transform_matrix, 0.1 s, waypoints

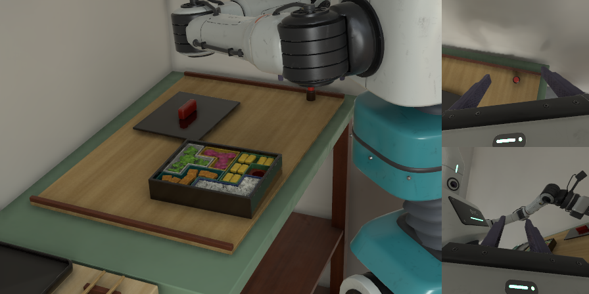R 262 -117 257, 22 89 39, 77 9 -63, 51. L 559 -62 72, 44 -26 -86, -50 -86 0, 128. Base. Camera -769 734 748, 81 -34 -49, -42 -91 -5
right matrix: 0.596 0.772 0.220 0.262 -0.442 0.087 0.893 -0.117 0.671 -0.630 0.393 0.257; gripper: 0.051
left matrix: 0.740 -0.505 0.444 0.559 -0.432 -0.863 -0.261 -0.062 0.515 0.002 -0.857 0.072; gripper: 0.128
base: 0.000 0.000 0.000

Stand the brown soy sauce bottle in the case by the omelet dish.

right matrix: 0.590 0.777 0.219 0.262 -0.444 0.086 0.892 -0.117 0.674 -0.624 0.396 0.257
left matrix: 0.735 -0.510 0.446 0.559 -0.437 -0.860 -0.263 -0.062 0.518 -0.001 -0.855 0.070
